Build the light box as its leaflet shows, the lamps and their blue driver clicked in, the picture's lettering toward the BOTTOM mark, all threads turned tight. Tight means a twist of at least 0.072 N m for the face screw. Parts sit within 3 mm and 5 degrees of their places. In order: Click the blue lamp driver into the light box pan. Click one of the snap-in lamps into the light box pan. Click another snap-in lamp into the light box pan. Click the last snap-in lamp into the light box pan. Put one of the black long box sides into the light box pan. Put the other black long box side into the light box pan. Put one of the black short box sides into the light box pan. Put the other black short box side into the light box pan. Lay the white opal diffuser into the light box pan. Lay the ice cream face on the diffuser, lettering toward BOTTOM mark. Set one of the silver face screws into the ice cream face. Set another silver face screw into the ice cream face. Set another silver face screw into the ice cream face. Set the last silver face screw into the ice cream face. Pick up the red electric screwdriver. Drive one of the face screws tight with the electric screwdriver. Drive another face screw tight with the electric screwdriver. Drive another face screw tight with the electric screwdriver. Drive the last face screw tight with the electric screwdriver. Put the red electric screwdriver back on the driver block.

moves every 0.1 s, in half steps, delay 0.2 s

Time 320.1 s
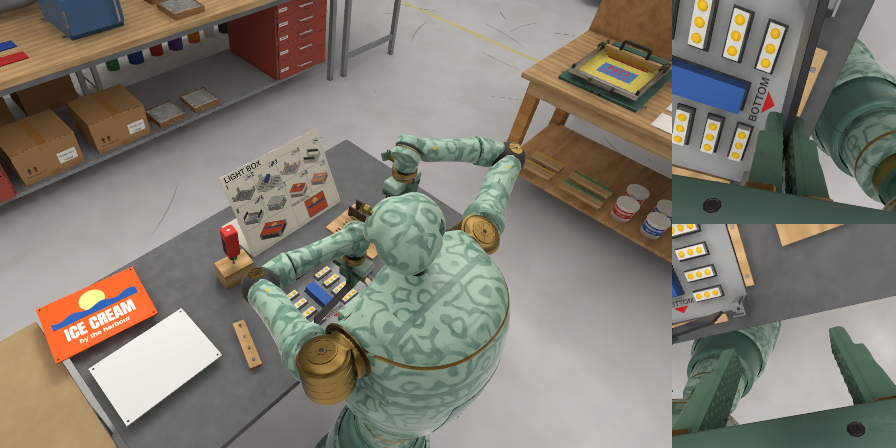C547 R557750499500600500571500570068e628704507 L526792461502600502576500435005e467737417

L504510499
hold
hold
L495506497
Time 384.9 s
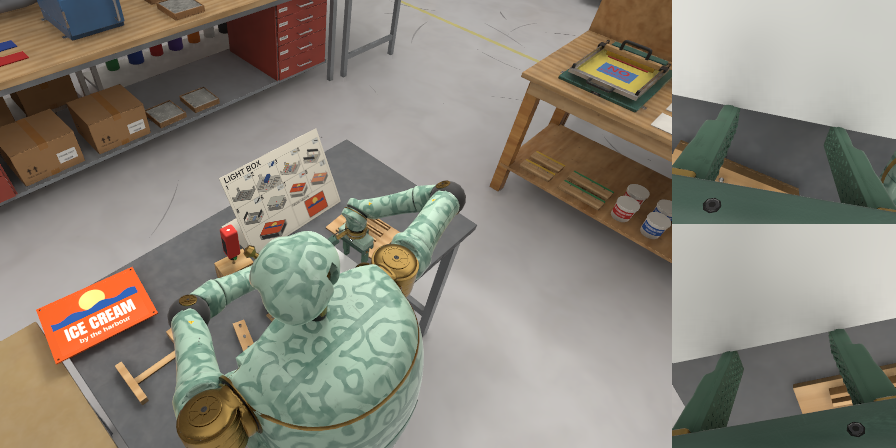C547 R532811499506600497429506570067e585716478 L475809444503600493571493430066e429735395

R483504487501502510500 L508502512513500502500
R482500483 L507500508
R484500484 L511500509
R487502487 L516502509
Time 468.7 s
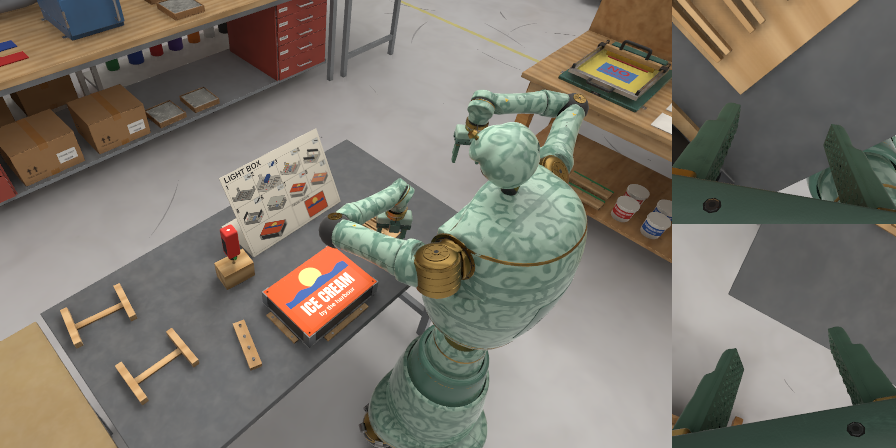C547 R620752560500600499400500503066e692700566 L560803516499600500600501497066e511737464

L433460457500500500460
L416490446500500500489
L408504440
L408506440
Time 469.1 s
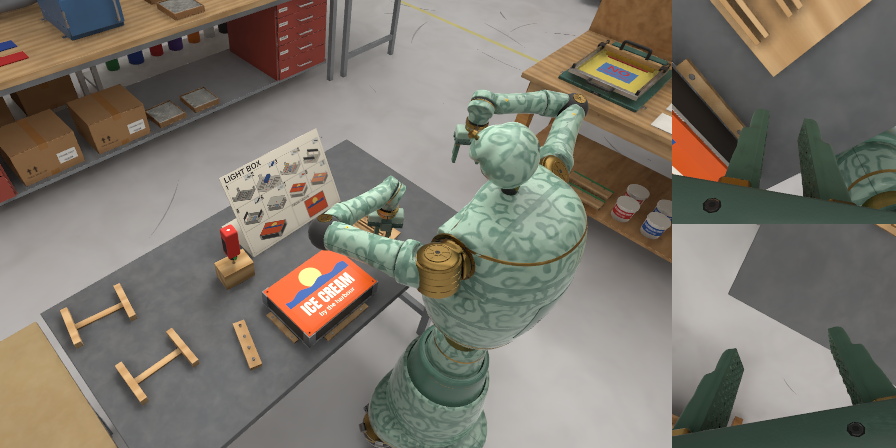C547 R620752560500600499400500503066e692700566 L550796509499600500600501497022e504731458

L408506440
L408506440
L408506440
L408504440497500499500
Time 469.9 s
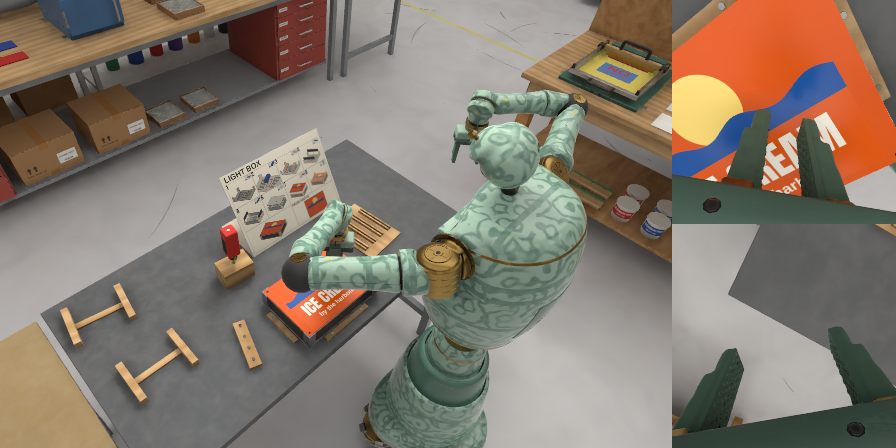C547 R620752560500600499400500503066e692700566 L510799485500600500600500497022e490726420

L408504440
L409506442
L408506440
L408506440
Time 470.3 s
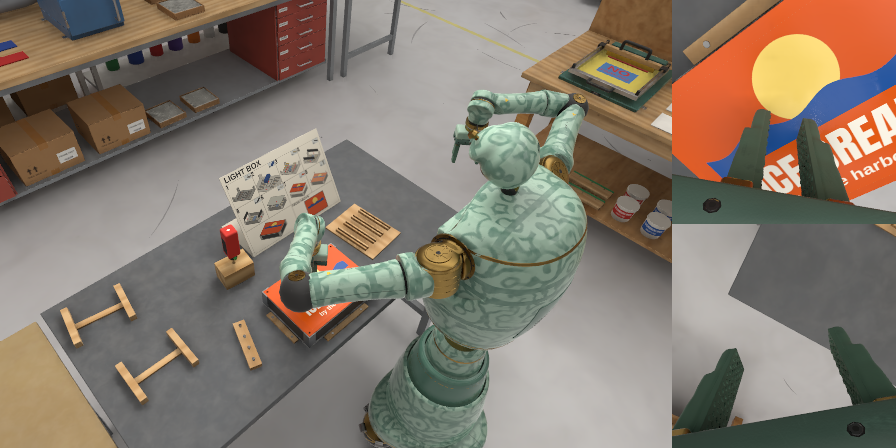C547 R620752560500600499400500503066e692700566 L491800473500600500600500497022e490723405

L409504442
L409504442
L410506440
L411506442
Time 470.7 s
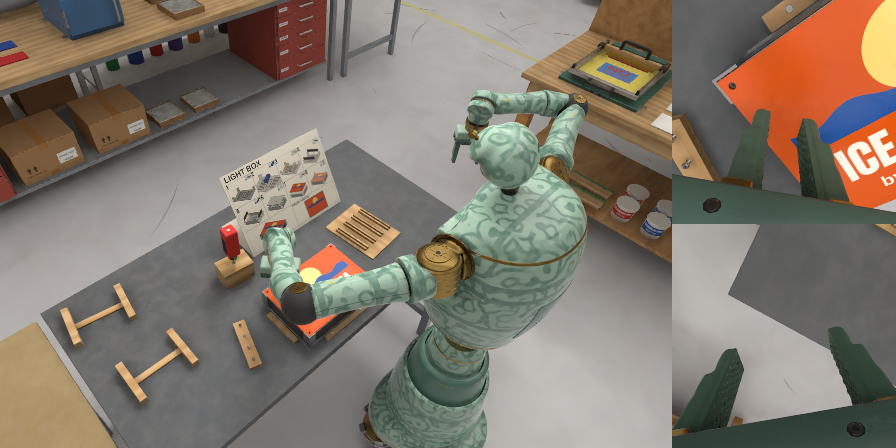C547 R620752560500600499400500503066e692700566 L471801460500600500600500497022e492722396

L408506440
L411514444
L432542455498500501500
L453564467
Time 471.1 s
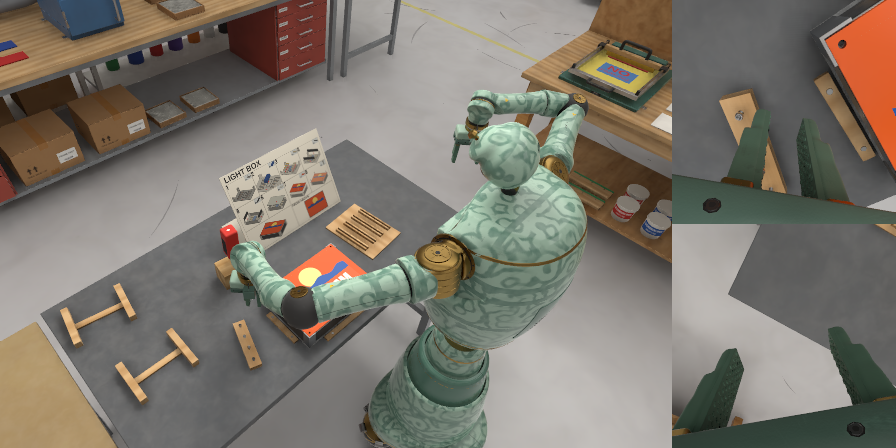C547 R620752560500600499400500503066e692700566 L451803448500600501600500497022e492722394

L475550483
hold
L501502502
hold
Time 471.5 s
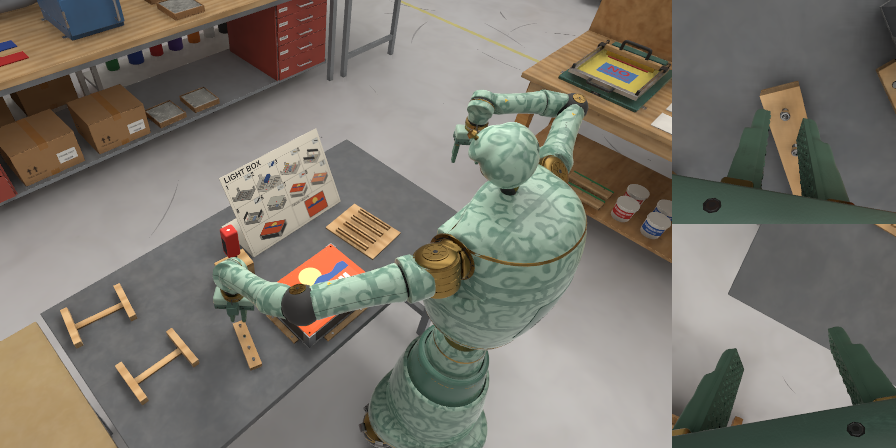C547 R620752560500600499400500503066e692700566 L442813442500600500600500497022e492728399

hold
hold
hold
L503498501
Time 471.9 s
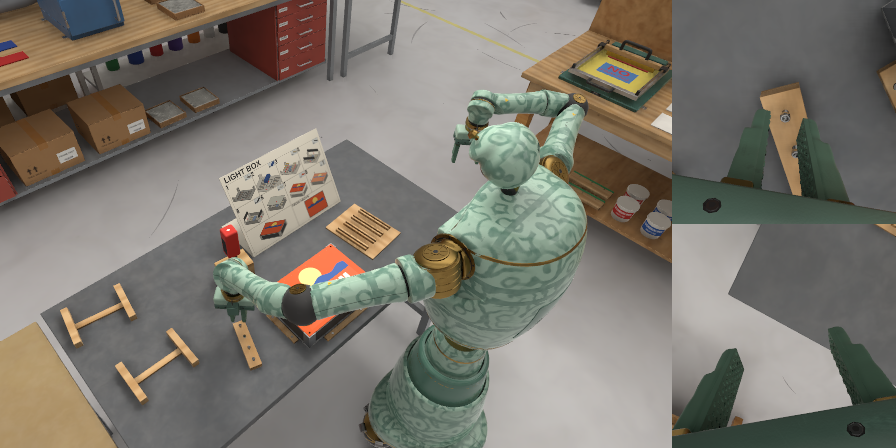C547 R620752560500600499400500503066e692700566 L442813443500600500600500497022e492728399

hold
hold
hold
L501518496
L501536491502500499500
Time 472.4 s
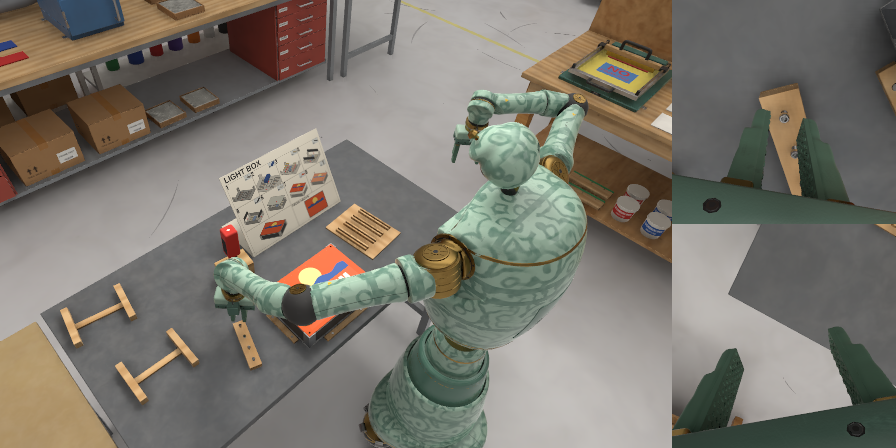C547 R620752560500600499400500503066e692700566 L443812443500600500600500497022e492728399

L501534491
L501522496
hold
L502502499
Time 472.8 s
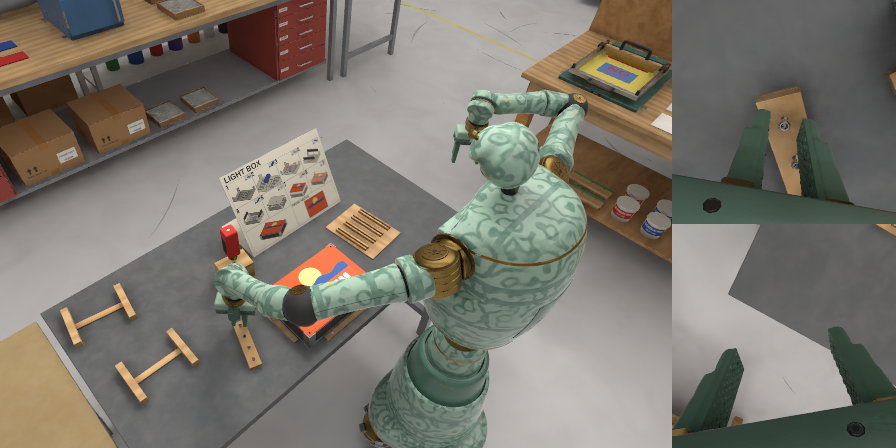C547 R620752560500600499400500503066e692700566 L443818442500600501600500497022e492730400

hold
hold
L500500500500500500478
hold
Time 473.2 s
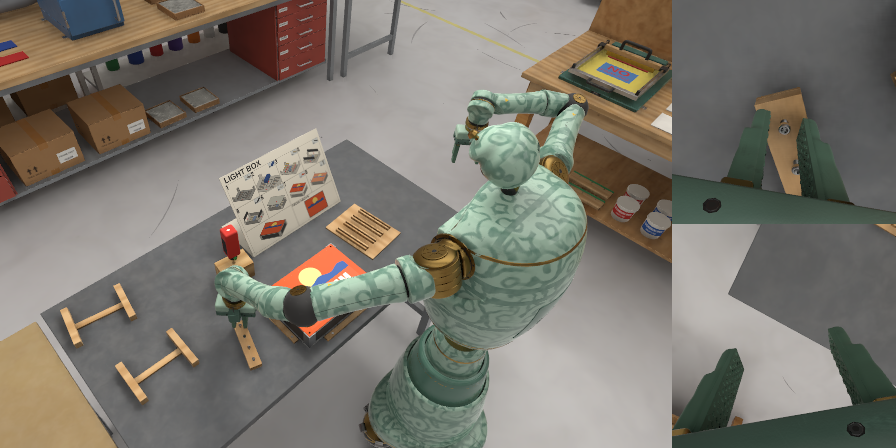C547 R620752560500600499400500503066e692700566 L443819441500600501600500497022e493731401

hold
hold
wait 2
L500454500
L504412499
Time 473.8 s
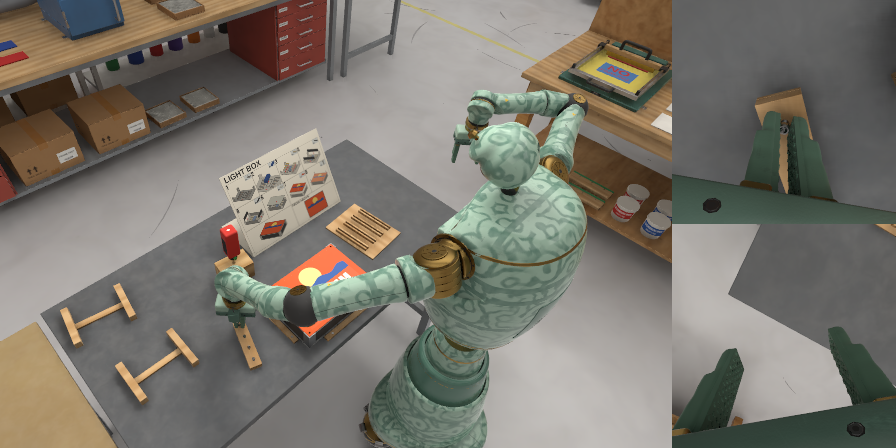C547 R620752560500600499400500503066e692700566 L443819441500600501600500497008e493731401

L530408490
L562434483
L587464475
L600486472
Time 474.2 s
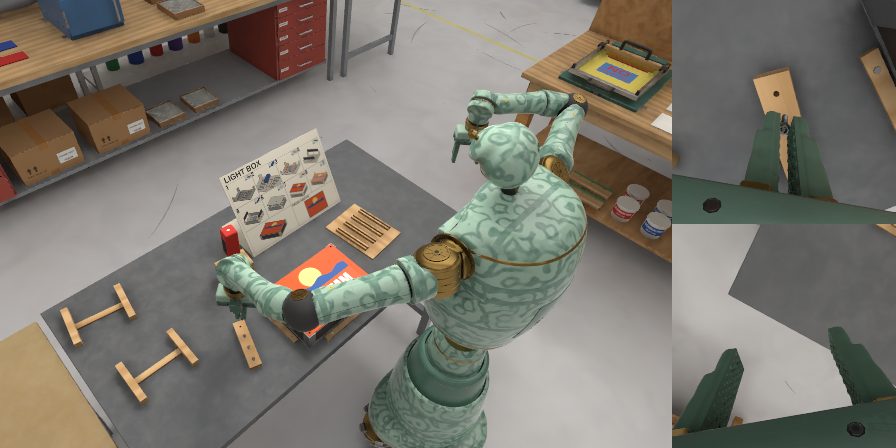C547 R620752560500600499400500503066e692700566 L447805440499600501600501497008e493724393

L606496470
L608498470
L608500470
L608500470
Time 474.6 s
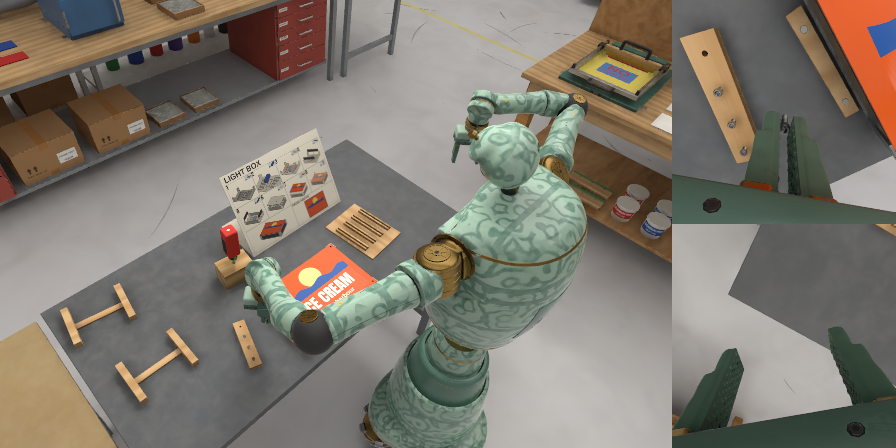C547 R620752560500600499400500503066e692700566 L467801435499600500600501497008e499719377

L608498470
L600498472
L566500482
L525500494
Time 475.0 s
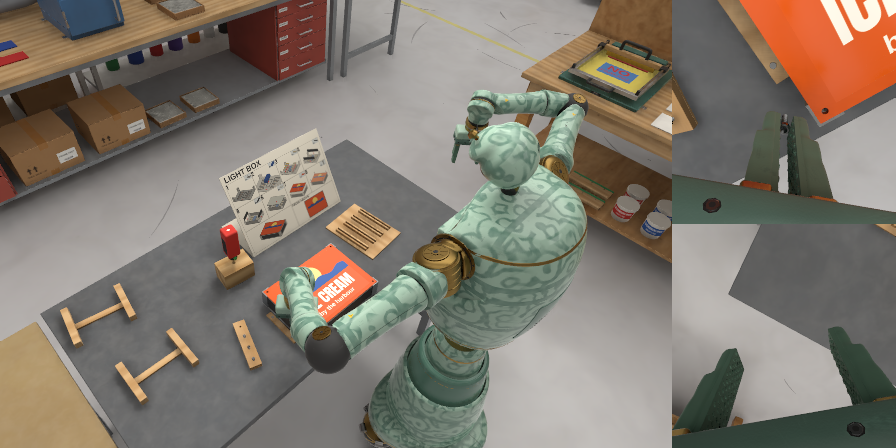C547 R620752560500600499400500503066e692700566 L490801428500600500600500497008e506716366

L504500499
hold
hold
hold
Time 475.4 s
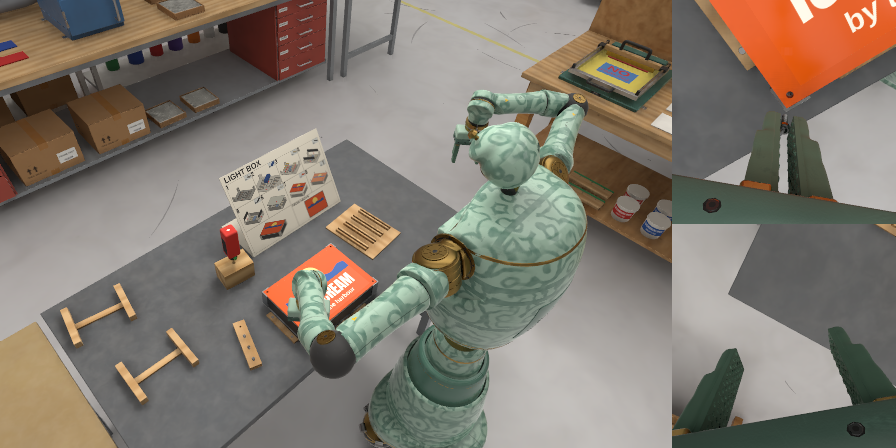C547 R620752560500600499400500503066e692700566 L495802427500600500600500497008e509715363

hold
L499500498
hold
hold
hold
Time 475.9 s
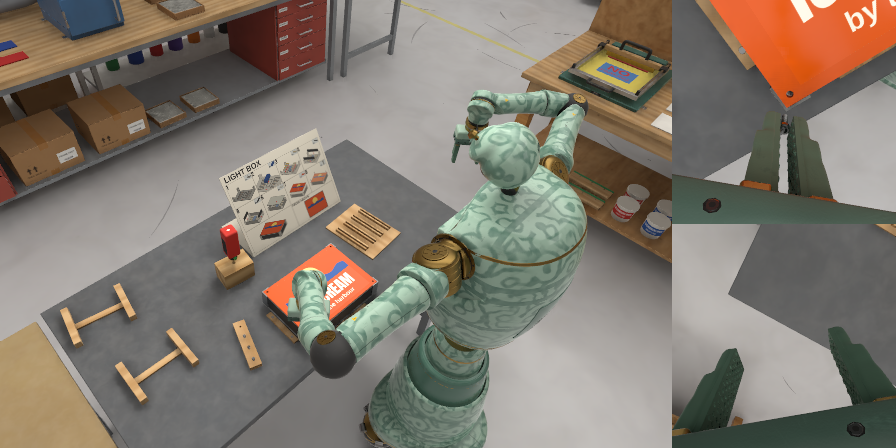C547 R620752560500600499400500503066e692700566 L495802427500600500600500497008e509715363

L503510514
L505518526
L503520522
L501516508
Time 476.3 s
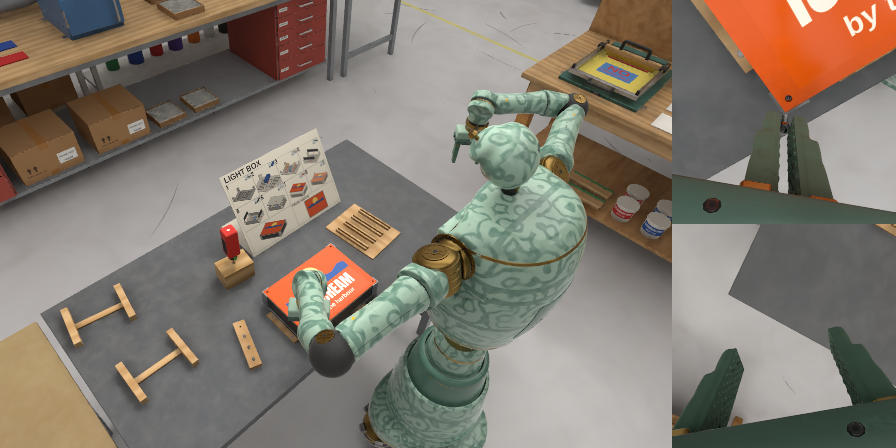C547 R620752560500600499400500503066e692700566 L496804429500600500600500497008e507717366

L502510499
hold
hold
hold
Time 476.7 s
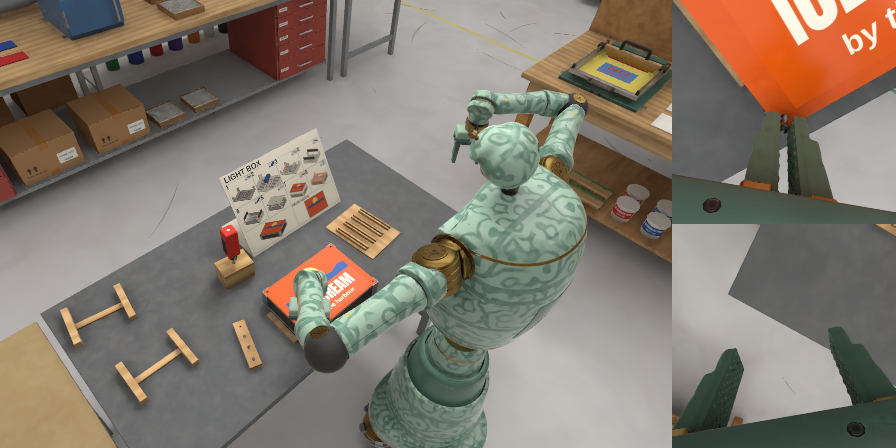C547 R620752560500600499400500503066e692700566 L496806430500600500600500497008e506718367

L500504500
L500510500
L500510500
L500508500
L499508498
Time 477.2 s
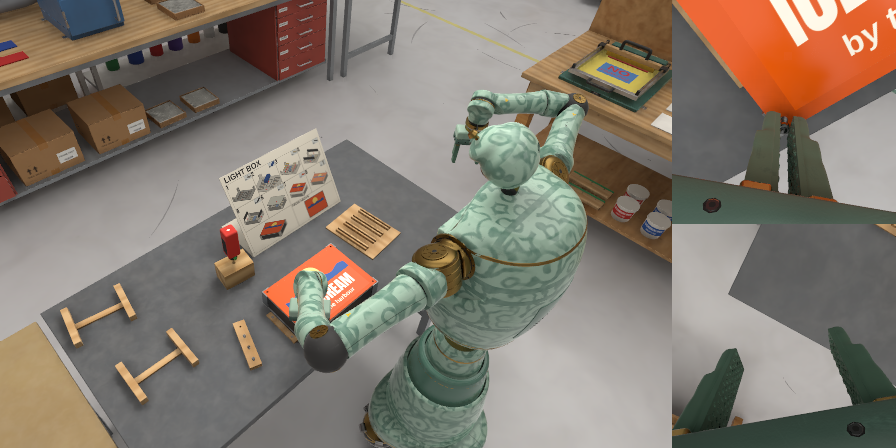C547 R620752560500600499400500503066e692700566 L496807430500600500600500497008e505718367

hold
hold
L499504498
L500502500
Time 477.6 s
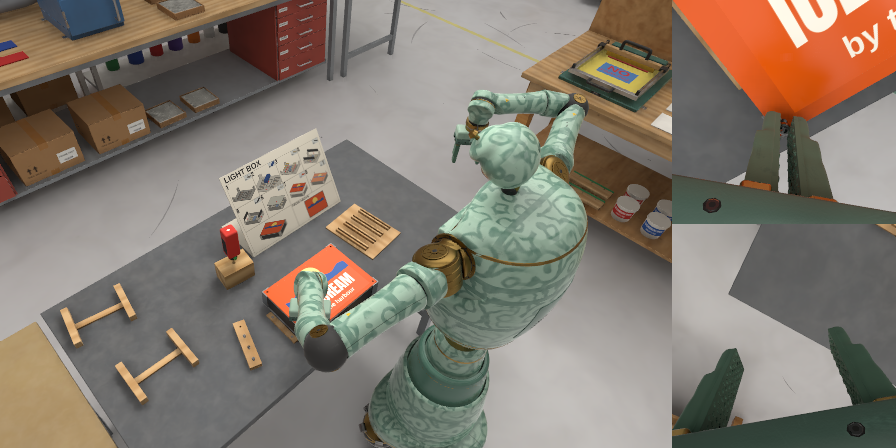C547 R620752560500600499400500503066e692700566 L496807431500600500600500497008e505718368

L502500499
L501500497
hold
L501500496
L499500496
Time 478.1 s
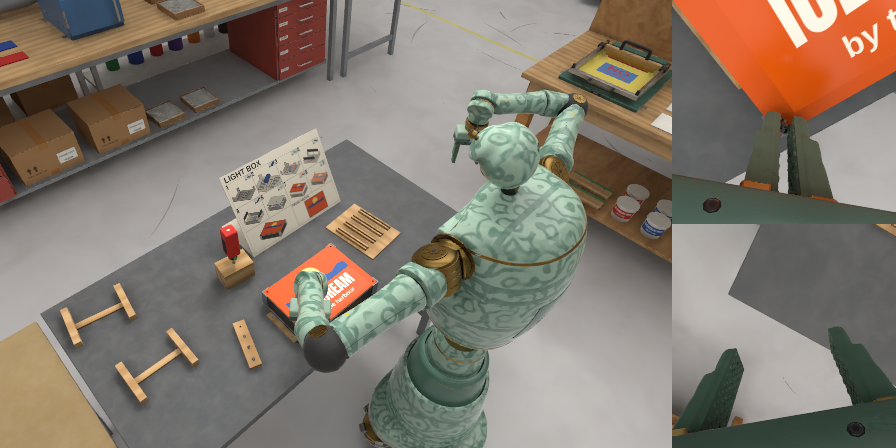C547 R620752560500600499400500503066e692700566 L496807431500600500600500497008e505718368

hold
L497502499
L496502501
L497500503
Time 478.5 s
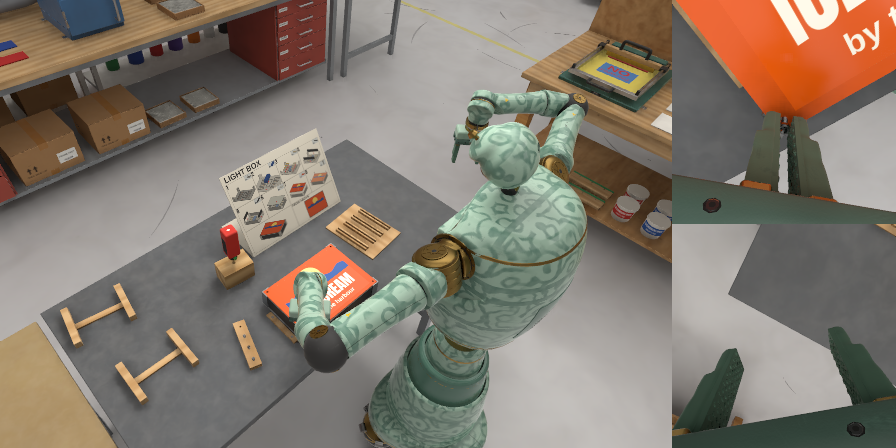C547 R620752560500600499400500503066e692700566 L496807430500600500600500497008e505718367

L499502503
L500504500
L502504499
L501502497
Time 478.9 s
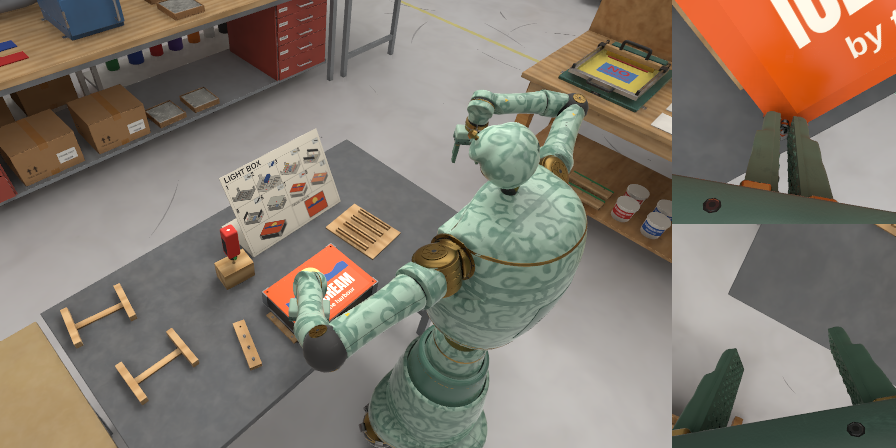C547 R620752560500600499400500503066e692700566 L496808431500600500600500497008e505718368

L501502497
hold
hold
hold
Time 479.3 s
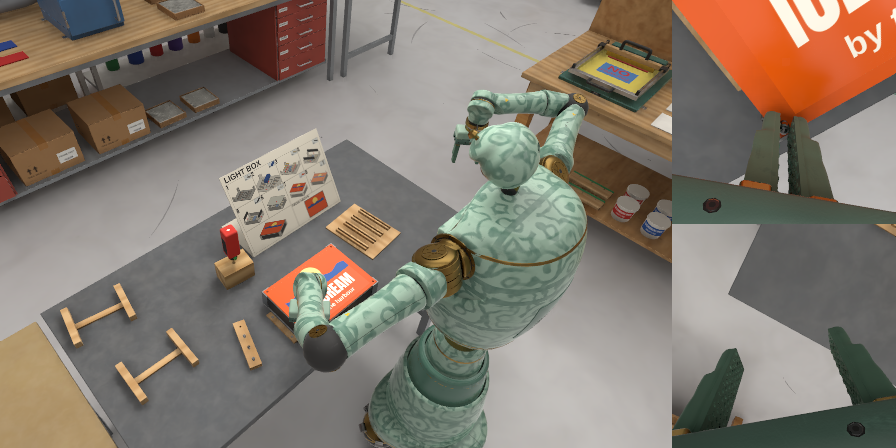C547 R620752560500600499400500503066e692700566 L496808430500600500600500497008e505718368

L500502500500500500511
hold
hold
hold
hold
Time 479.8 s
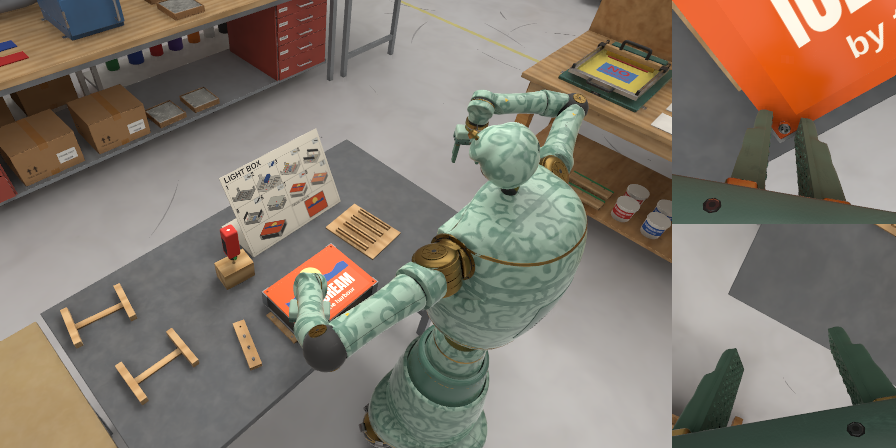C547 R620752560500600499400500503066e692700566 L496809430500600500600500497019e505718368

hold
L479476501500500500503
L454456503
L429472503
L412502502
L401518506
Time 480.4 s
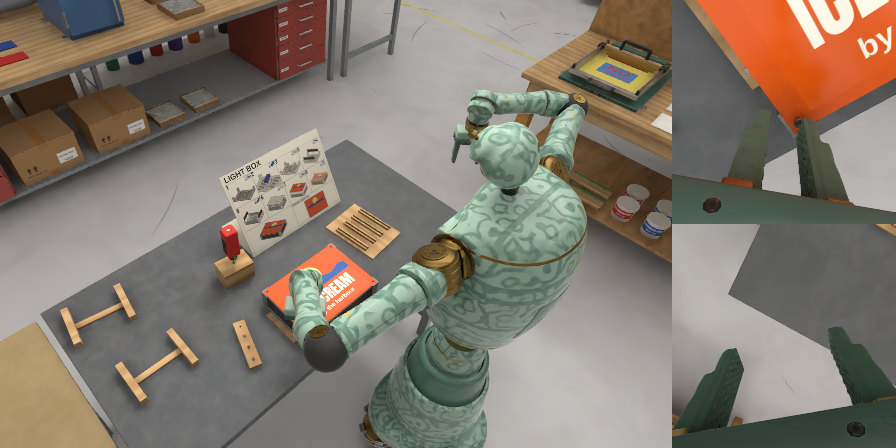C547 R620752560500600499400500503066e692700566 L489803431500600500600500497022e505717368

L401520506e471512546
L400520504e471508550
L400518504
L400520504
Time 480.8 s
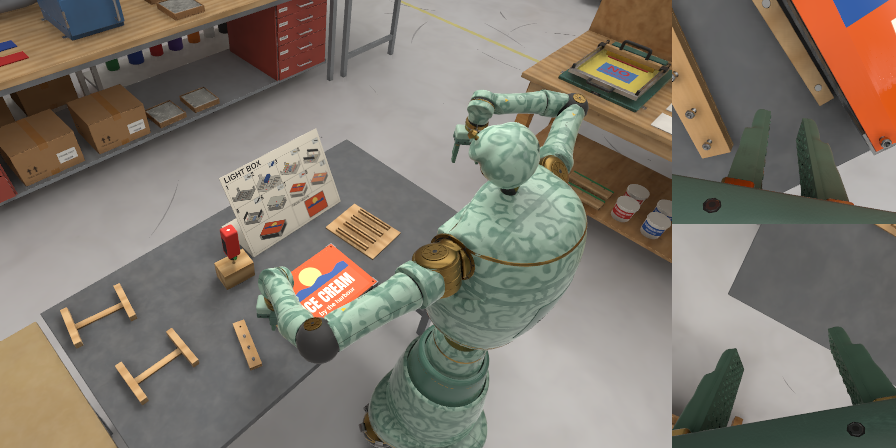C547 R620752560500600499400500503066e692700566 L471806432501600500600499497022e501720374

L409518506
L442510503
L479504501499500503500
L497500499
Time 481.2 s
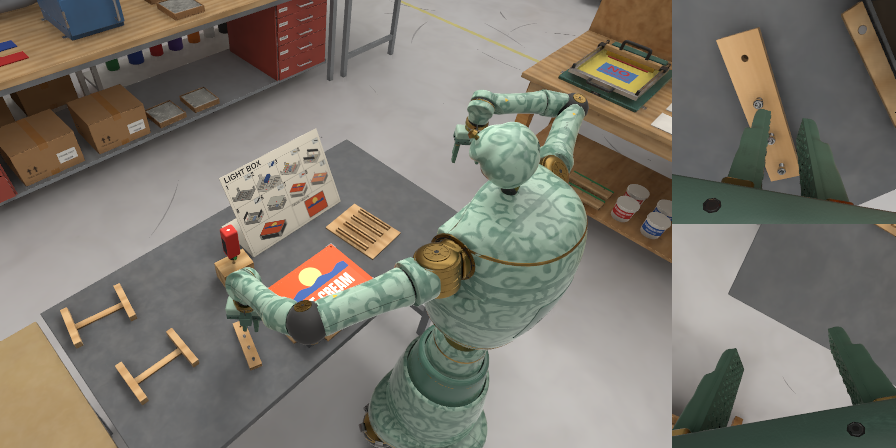C547 R620752560500600499400500503066e692700566 L451810433501600501600499497022e495723386

hold
L499504498
L499524496
L496544493500502500500
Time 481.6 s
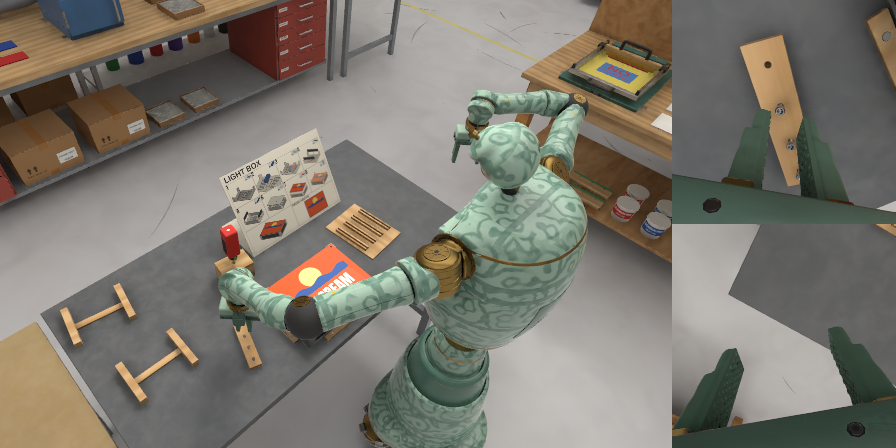C547 R620752560500600499400500503066e692700566 L448811433500600500600500497022e494724388

L496540495
L499526498
L501512497
hold
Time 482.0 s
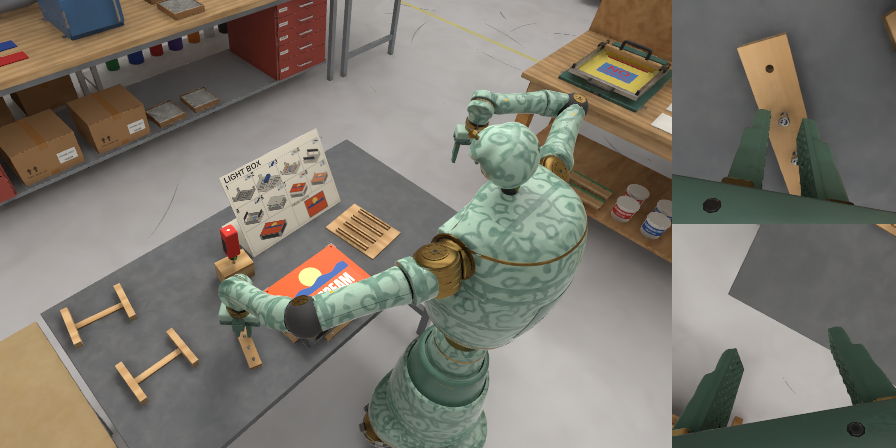C547 R620752560500600499400500503066e692700566 L447818432501600500600499496022e494727391

hold
hold
L500498500498500501478
hold
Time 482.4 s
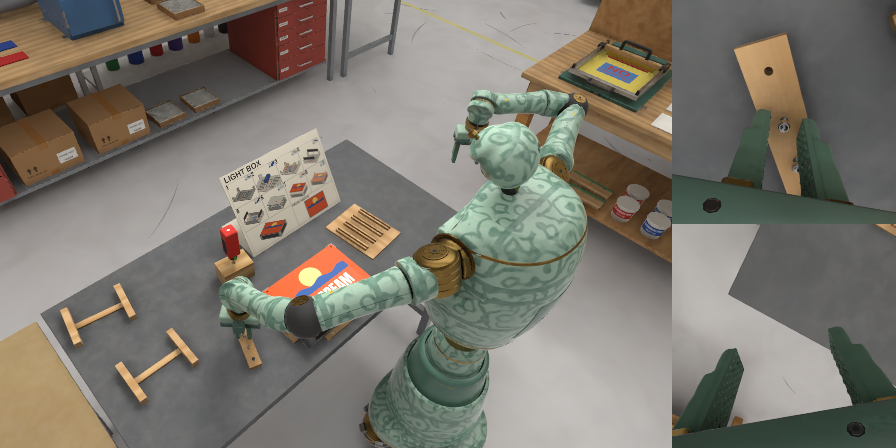C547 R620752560500600499400500503066e692700566 L447819432500600500600500496022e494728391

hold
hold
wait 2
L501454502
L502412506
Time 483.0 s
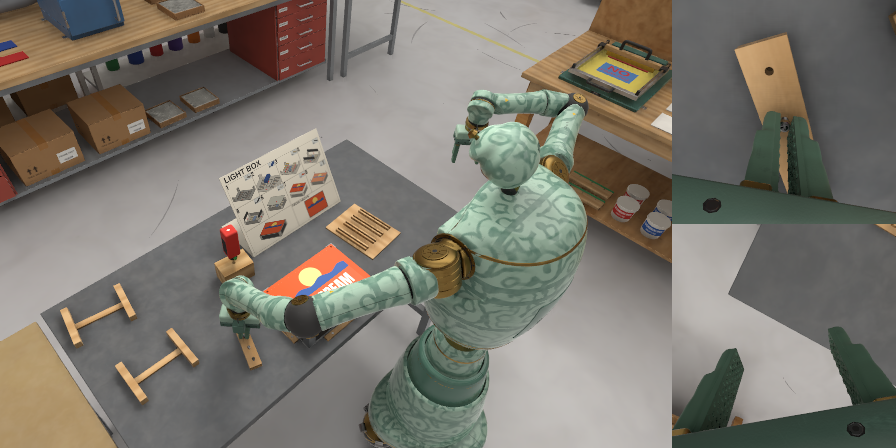C547 R620752560500600499400500503066e692700566 L447819432500600499600500496008e494727392

L514412529
L530436557502500499500
L540466581
L545488595
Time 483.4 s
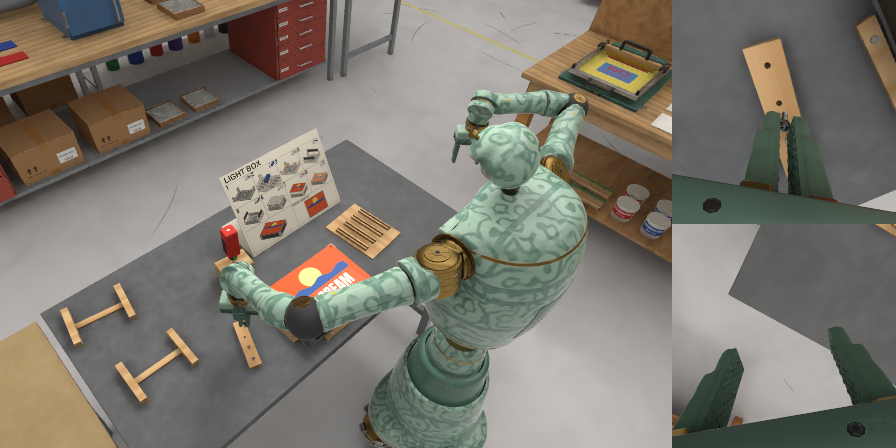C547 R620752560500600499400500503066e692700566 L449804436500600500600500496008e495722388

L549496602
L547498594
L530498557
hold
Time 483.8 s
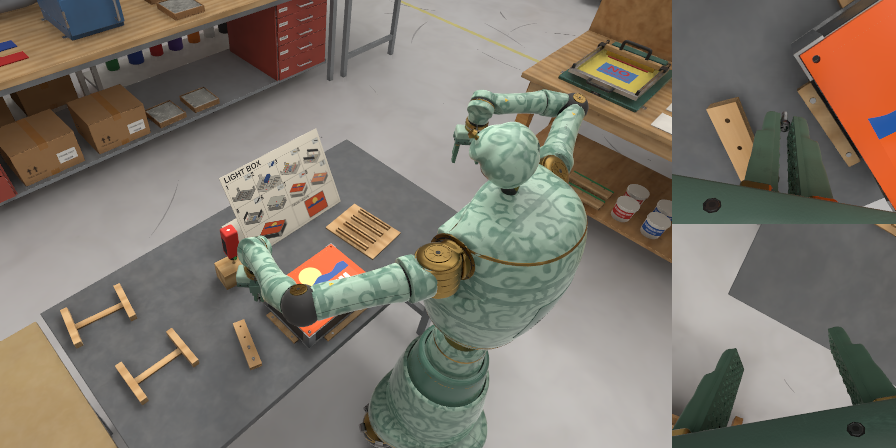C547 R620752560500600499400500503066e692700566 L459801456500600500600500496008e492722395

L502500499
hold
L501500502
L501508515
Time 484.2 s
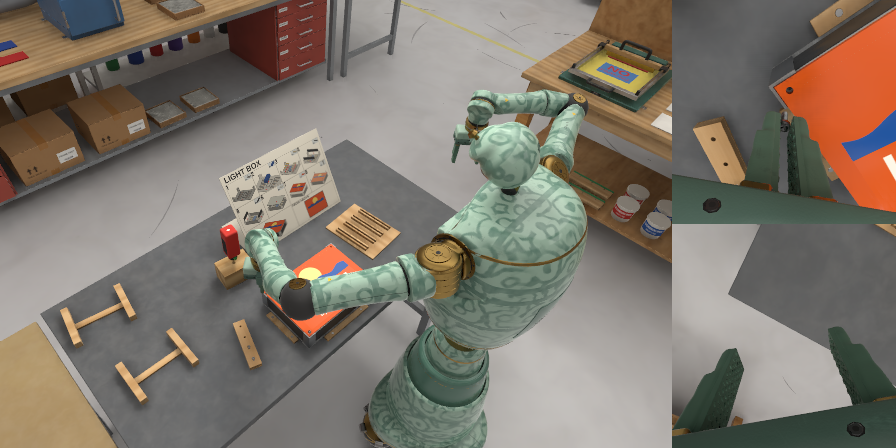C547 R620752560500600499400500503066e692700566 L462802461500600500600500496008e491722400

L501516527
L501518521
L501516508
hold
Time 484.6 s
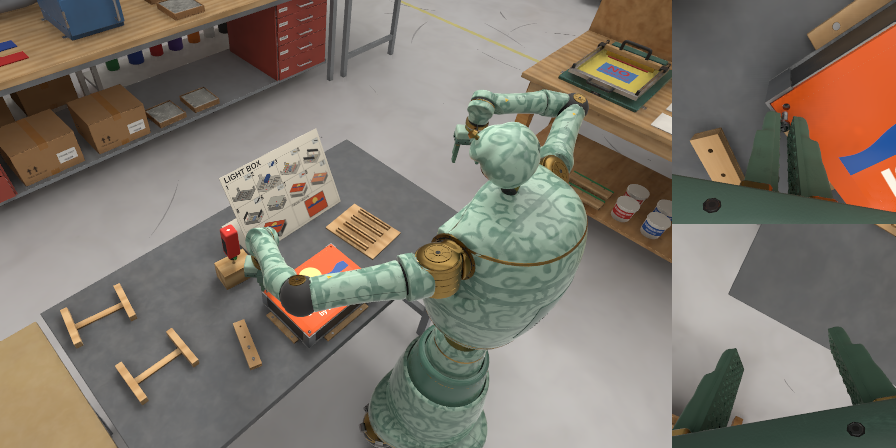C547 R620752560500600499400500503066e692700566 L462804465500600500600500496008e491724403

hold
hold
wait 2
L502504499
L502510499
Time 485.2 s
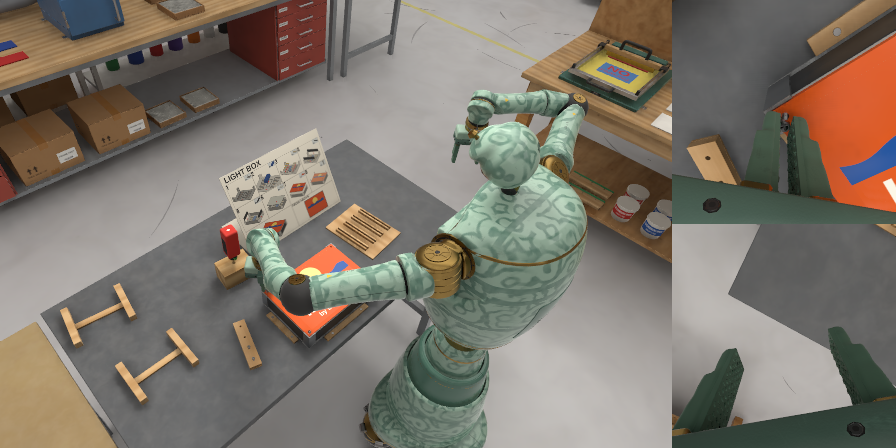C547 R620752560500600499400500503066e692700566 L462805465500600500600500496008e491725404

L500512500
L500508500
L502504499
L499502498
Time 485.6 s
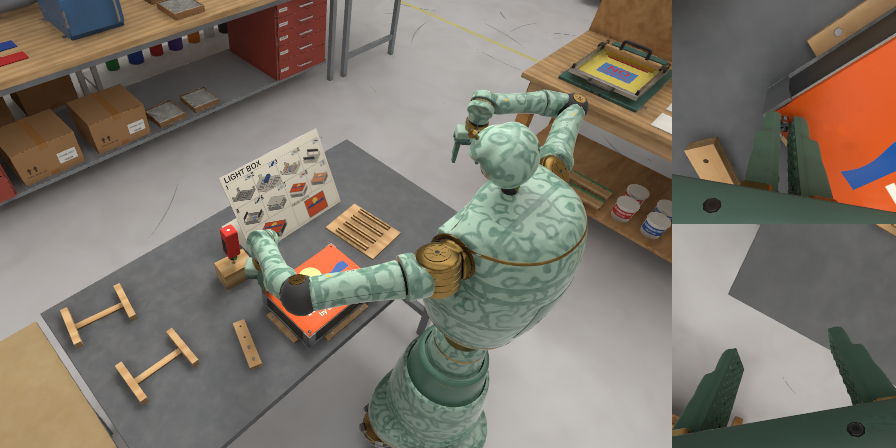C547 R620752560500600499400500503066e692700566 L462807465500600500600500496008e491726404

hold
hold
L500500500
L500502500500500500511
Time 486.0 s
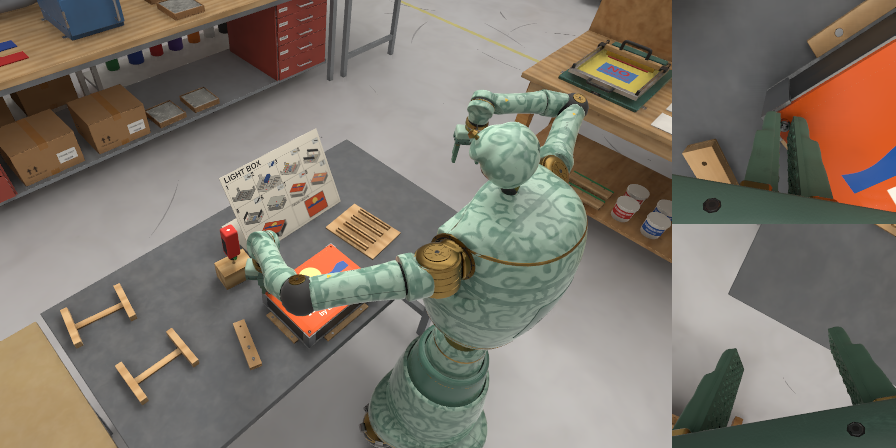C547 R620752560500600499400500503066e692700566 L462808465500600500600500496008e491726405

hold
hold
hold
hold
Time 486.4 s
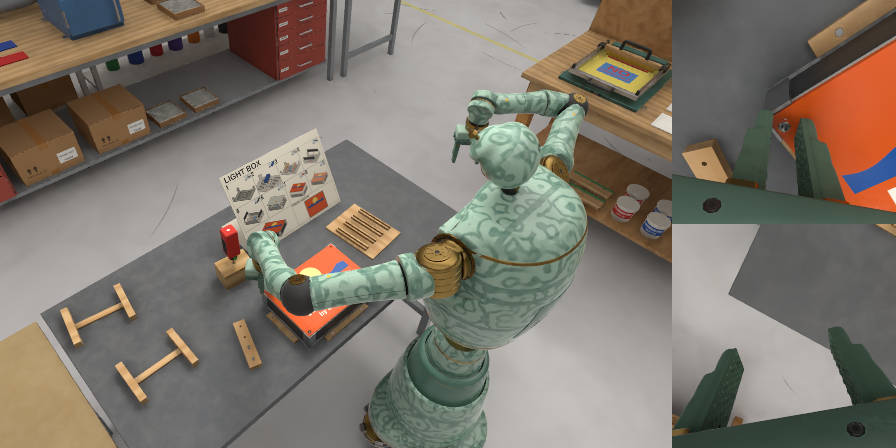C547 R620752560500600499400500503066e692700566 L462808465500600500600500496019e491726405

hold
L494476475500500500503
L486458448
L481476420
L479508401
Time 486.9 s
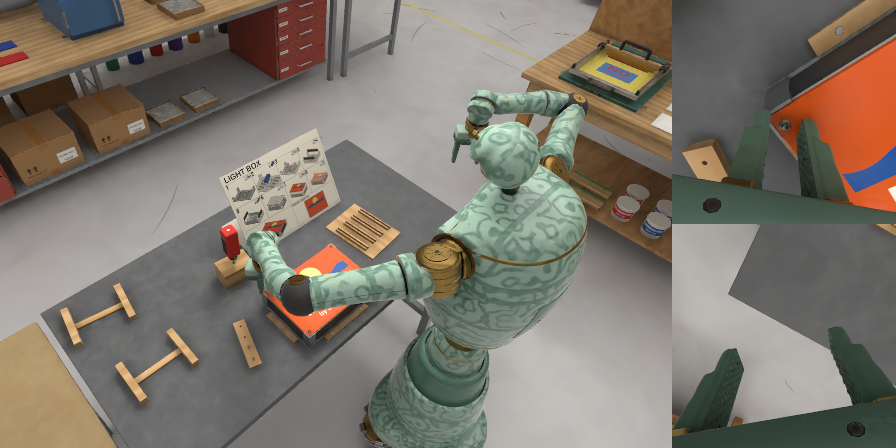C547 R620752560500600499400500503066e692700566 L461805462500600500600500496022e491724399

L477524394
L475524395
L474524393
L477522400
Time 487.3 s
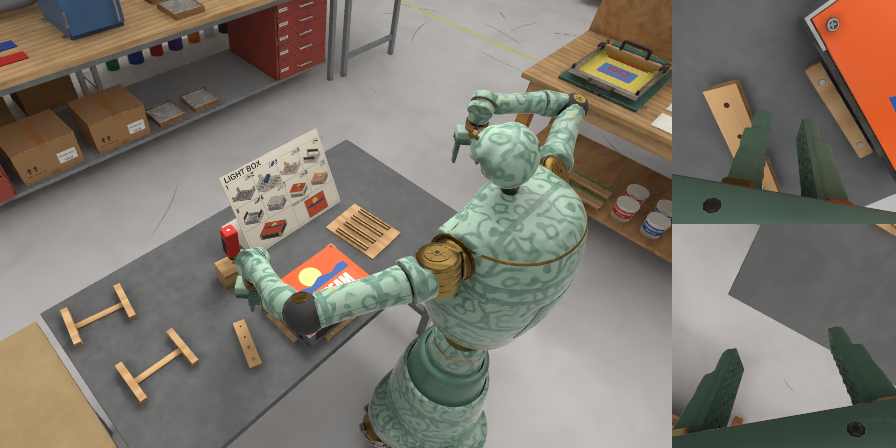C547 R620752560500600499400500503066e692700566 L457806444500600500600500496022e494723389

L487514437
hold
L499500498
hold
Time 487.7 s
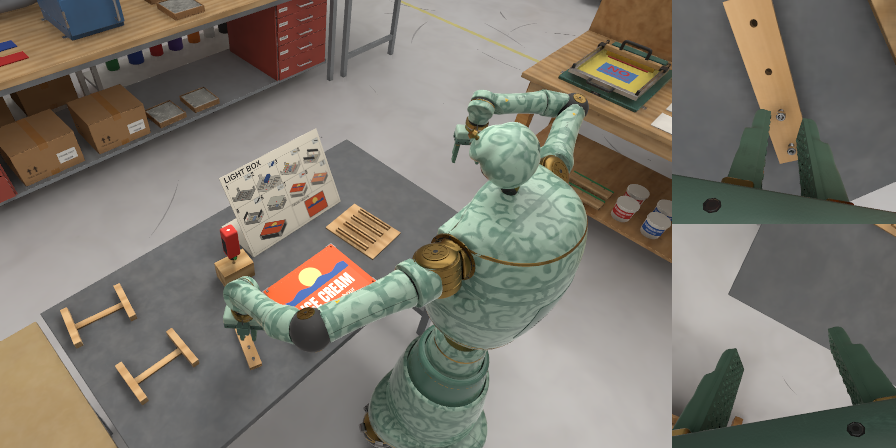C547 R620752560500600499400500503066e692700566 L452811425500600501600500496022e498722380

L500502500
L499524496
L497544492
L498540494
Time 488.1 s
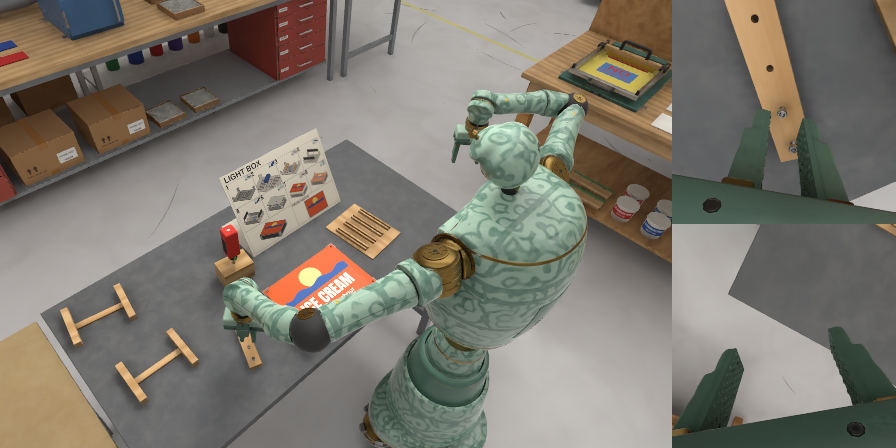C547 R620752560500600499400500503066e692700566 L452811425500600500600500496022e498722380

L499526498e494504513
L502512499
hold
hold
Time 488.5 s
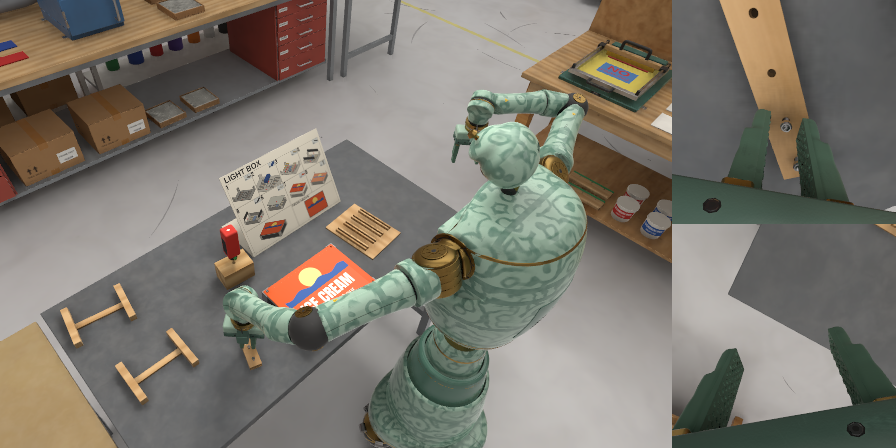C547 R620752560500600499400500503066e692700566 L451819424500600500600500496022e497725383

hold
L500500500498500501478
hold
L500498500500500500500
hold
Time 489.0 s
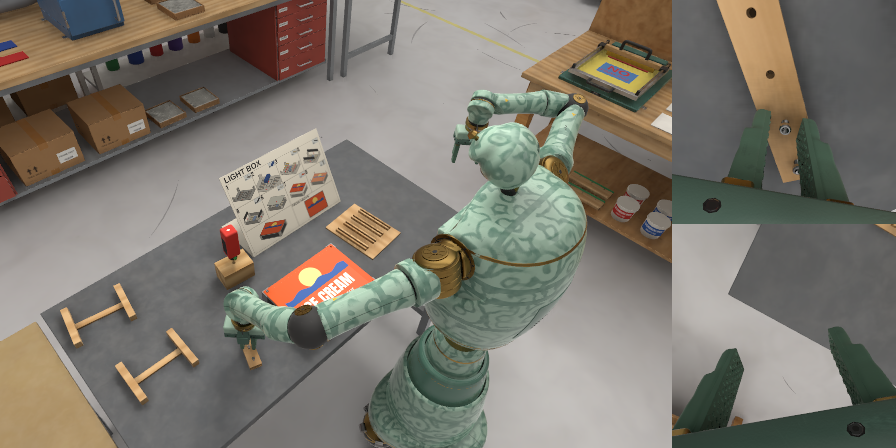C547 R620752560500600499400500503066e692700566 L451819424500600500600500496011e496725384

hold
hold
L500454500
L504412505
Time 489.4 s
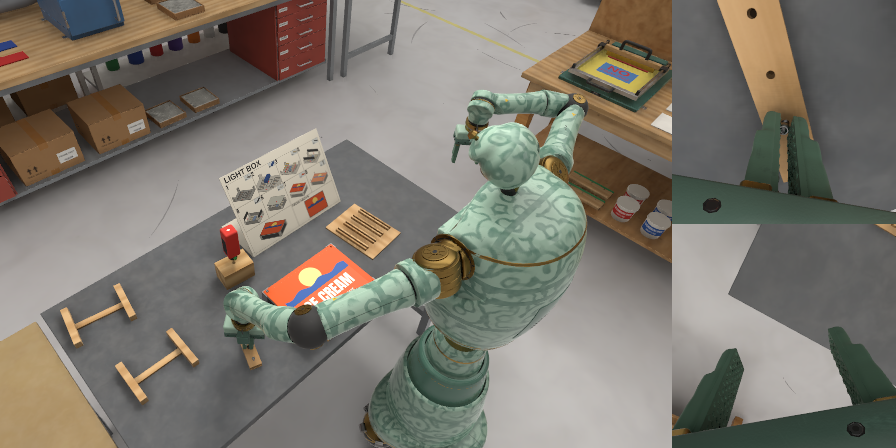C547 R620752560500600499400500503066e692700566 L451819424500600500600500496008e496725384

L520410527
L538434555
L552464579
L558488590
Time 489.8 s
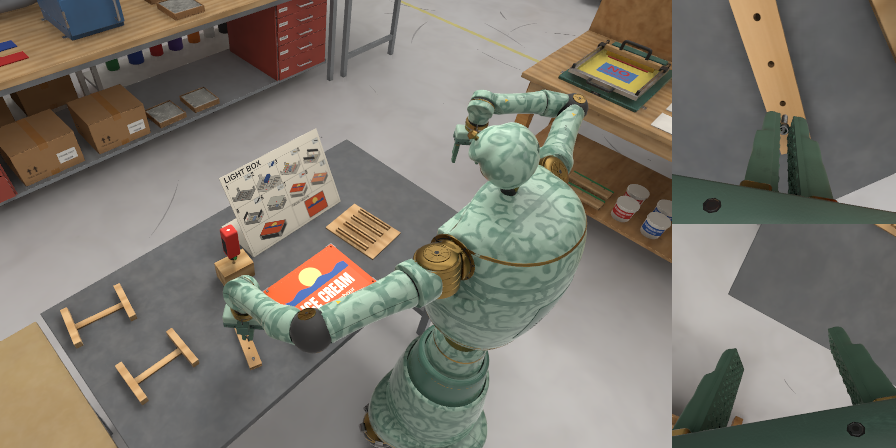C547 R620752560500600499400500503066e692700566 L453806426499600500600501496008e498720379

L564498595
L565500592
L565500592
L563500593502500499500
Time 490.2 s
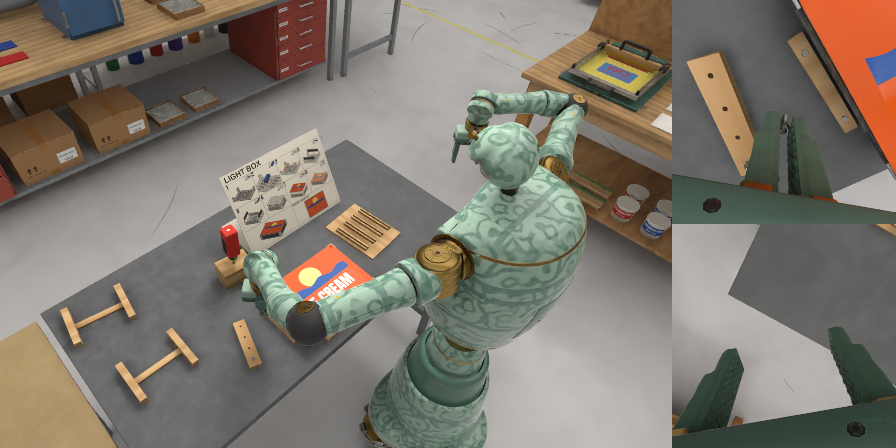C547 R620752560500600499400500503066e692700566 L465801444500600499600500496008e496720384

L564498595
L563498593e485506573
L565500592
L563498593
